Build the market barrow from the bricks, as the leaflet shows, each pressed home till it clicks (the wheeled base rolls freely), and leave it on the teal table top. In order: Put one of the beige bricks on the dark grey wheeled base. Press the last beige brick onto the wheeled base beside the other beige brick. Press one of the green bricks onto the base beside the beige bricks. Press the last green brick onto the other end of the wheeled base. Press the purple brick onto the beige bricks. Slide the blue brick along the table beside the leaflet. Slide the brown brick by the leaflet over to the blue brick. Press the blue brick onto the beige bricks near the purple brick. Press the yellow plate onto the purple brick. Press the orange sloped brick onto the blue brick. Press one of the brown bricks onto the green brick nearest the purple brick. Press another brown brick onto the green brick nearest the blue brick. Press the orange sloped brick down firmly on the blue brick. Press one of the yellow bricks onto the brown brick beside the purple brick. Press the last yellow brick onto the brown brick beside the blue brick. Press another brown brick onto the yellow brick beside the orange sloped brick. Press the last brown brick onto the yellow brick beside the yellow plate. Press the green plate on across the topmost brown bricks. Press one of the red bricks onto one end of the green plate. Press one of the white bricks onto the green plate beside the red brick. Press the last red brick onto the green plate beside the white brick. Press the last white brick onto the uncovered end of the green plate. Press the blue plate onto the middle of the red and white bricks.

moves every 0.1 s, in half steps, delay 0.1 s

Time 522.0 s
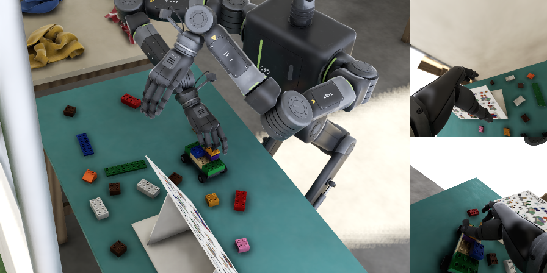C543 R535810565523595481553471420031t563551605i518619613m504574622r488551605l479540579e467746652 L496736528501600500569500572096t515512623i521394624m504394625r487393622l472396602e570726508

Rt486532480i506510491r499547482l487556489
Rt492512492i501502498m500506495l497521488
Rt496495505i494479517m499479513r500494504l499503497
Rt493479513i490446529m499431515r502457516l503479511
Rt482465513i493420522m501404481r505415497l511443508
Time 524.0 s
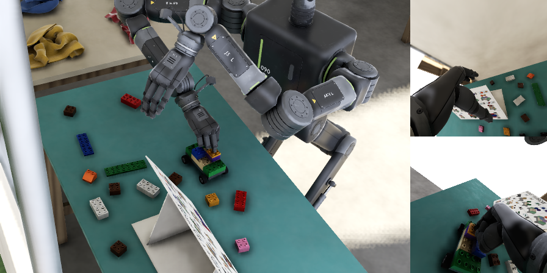C543 R535813564523595478553469421000t521544580i517551625m506543574r490540566l478538560e467749652 L496736529500600500569500572096t515512623i521394624m504394625r487393622l472396602e570726508

R501480502i501496499
R503452501i501496499
R504444500i500499500
R505464502i500501500e499472503
R503488501
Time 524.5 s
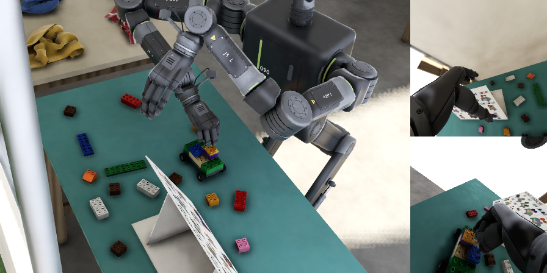C543 R534806565523595480553471420000t521544580i518546624m506543574r490540566l478538560e467744653 L496736528501600500569499572096t515512623i521394624m504394625r487393622l472396602e570726508

hold
Ri499502501
Ri499502501
hold
Ri500502501
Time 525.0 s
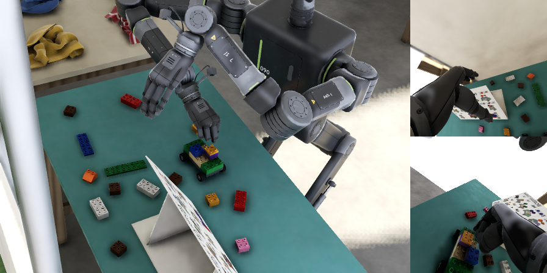C543 R534805565523595481553471420000t521544580i517546624m506543574r490540566l478538560e467742653 L496736528501600500569500572096t515512623i521394624m504394625r487393622l472396602e570726508

hold
hold
R503496501
hold
R503496501
hold
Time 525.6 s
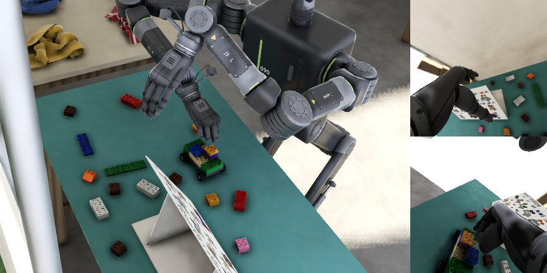C543 R534804565523595481553471420000t521544580i518547624m506543574r490540566l478538560e467742653 L496736528501600500569500572096t515512623i521394624m504394625r487393622l472396602e570726508

hold
Rt500501502i499504501
Rt499499518i498518504
Rt496481538i497535504
Rt495458540i498545501l500501500
Rt495448523i499542496l501501500
Rt498464506
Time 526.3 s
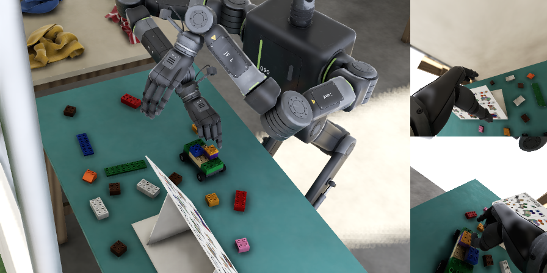C543 R534804565523595481553471420020t518526618i515579629m506543574r490540566l478539560e467742653 L496736528501600500569500572096t515512623i521394624m504394625r487393622l472396602e570726508

Rt499483498
Rt500494498
hold
hold
hold
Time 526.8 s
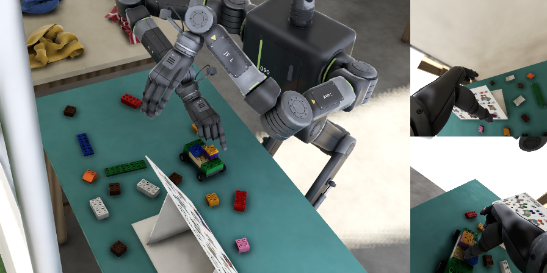C543 R534804565523595481553471420070t515488623i515603624m506543574r490540566l479539560e467742653 L496736528501600500569500572096t515512623i521394624m504394625r487393622l472396602e570726508

hold
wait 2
R482502495506518499500t500506502i501498501
R460506490510536497500t499513502i500493501
R438510487515552495500t500516501i500488501
R427510486517560494500i500490500
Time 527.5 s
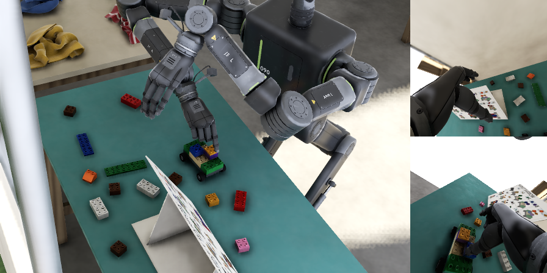C543 R529805564521596482539475412058t515497625i515597626m506543574r490540566l479539560e467744655 L496736528501600500569500572096t515512623i521394624m504394625r487393622l472396602e570726508

R422512484518566496500t500509500
R421512483518568496500t500511500i500493499
R421512483516568497500t500506500i500490500
R421512483516568497500t500504500i500489500e498510487
R419512483514568498500t500502500i500496500e497506479
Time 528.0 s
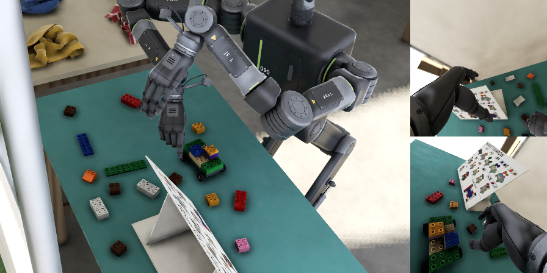C543 R509809560517598486484489402036t515512625i515582626m506543574r490540566l479539560e468751660 L496736528501600500569500572096t515512623i521394624m504394625r487393622l472396602e570726508

R419512483515568499500i500496500
R422512484515568499500t500503500
R423512483515568499500t500499500i500499500
R421512483513568500500t500508499i500491499m500500499r500500499l500500499
R422514482512568501500t500502500i500500499m500501500r501500500l500500499e497506442
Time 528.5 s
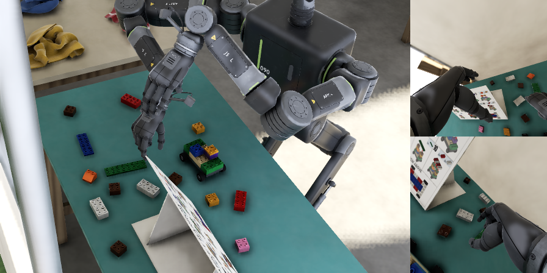C543 R488812556512599490432501427031t515514625i515577626m506543574r490540566l479539560e467753652 L496736528501600500569500572096t515512623i521394624m504394625r487393622l472396602e570726508

R423514483512568503500i500501500m500500501r501500500l501500500e497504437
R422512484512570503500m500500501r500500501e499506434
R422512484512570503500r499500500e503510432
R421512483511570504500e506510433
R421512483509568505500e508510429
